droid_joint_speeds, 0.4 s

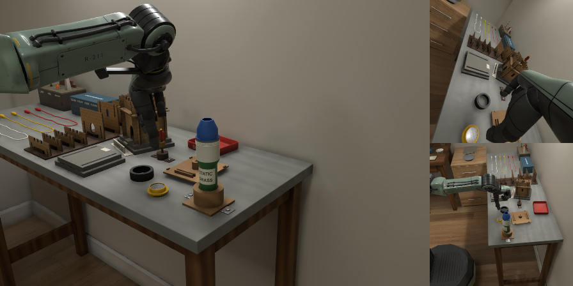R joints 10 10 89 32 -79 -70, 592 21 128, 9 -6 -99, 55 84 0, 56, tips 19 6 149, 19 110 150, 8 52 90, -13 49 80. Torso joints 826. Base. Camera 34 -608 405, 74 58 -34, 62 -79 -1

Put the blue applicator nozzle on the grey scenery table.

[0.25, -0.08, 0.49, -0.11, -0.12, -0.01, 0.65, 0.000, 0.012, 0.000, 0.000, -0.028, 0.000, 0.000, 0.000, 0.000, 0.000, 0.000, 0.000, 0.000, 0.000, 0.000, 0.000]
